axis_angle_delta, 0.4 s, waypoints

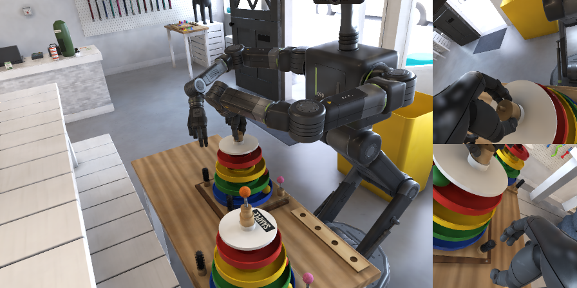R 479 -274 203, 0 0 -100, 40 92 0, 49, tips 15 15 124, 23 79 125, 6 79 125, -10 41 66, -21 39 60. L 400 -111 273, 1 0 -100, 76 65 1, 26, tips 17 -26 124, 24 -66 125, 6 -68 125, -10 -42 56, -22 -42 51. Base. Camera 890 879 845, -33 -81 -48, -90 42 -10

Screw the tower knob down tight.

right position: 0.0 0.0 0.0; rotation: 0.13 0.42 -0.90 0.5; gripper: 4.9; thumb: 0.0 0.1 0.0; index: 0.0 0.0 0.0; middle: 0.0 0.0 0.0; ring: 0.0 0.0 0.0; little: 0.0 0.0 0.0
left position: 0.2 -0.1 0.0; rotation: 0.00 0.01 -1.00 44.0; gripper: 1.2; thumb: -0.3 -1.6 -0.5; index: -0.1 0.8 -0.2; middle: 0.0 0.8 -0.3; ring: 0.1 0.0 0.1; little: 0.1 0.1 0.1
base: 0.1 0.0 0.0
